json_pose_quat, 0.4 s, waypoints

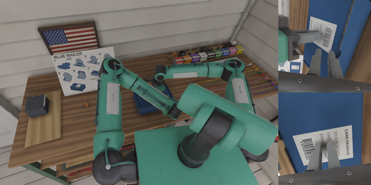R 562 -40 93, 6 -1 -100, 99 16 5, 12. L 475 -40 124, 77 12 -63, -62 -11 -78, 14. Base. Camera -65 179 893, 63 -10 -77, -13 -99 2
{"right": {"position": [0.562, -0.040, 0.093], "rotation": [0.025, 0.650, 0.760, 0.014], "gripper": 0.012}, "left": {"position": [0.475, -0.040, 0.124], "rotation": [0.326, -0.687, 0.583, -0.284], "gripper": 0.014}, "base": [0.000, 0.000, 0.000]}

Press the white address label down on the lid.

{"right": {"position": [0.561, -0.039, 0.097], "rotation": [0.037, 0.649, 0.759, 0.024], "gripper": 0.052}, "left": {"position": [0.470, 0.043, 0.158], "rotation": [0.232, -0.753, 0.577, -0.217], "gripper": 0.022}}
